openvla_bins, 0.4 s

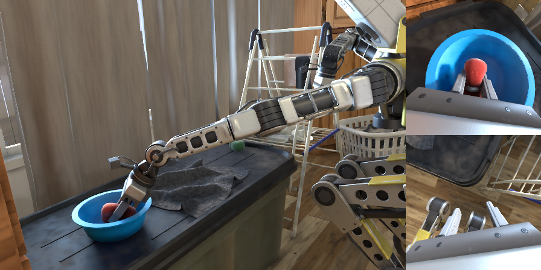R 445 -110 1284, -19 94 29, 9 -28 96, 59. L -234 214 871, -58 80 15, -11 -27 96, 30. Camera 917, -7 -96 -28

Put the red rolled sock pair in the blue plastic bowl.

128 128 128 128 128 128 137 128 128 128 128 128 128 134
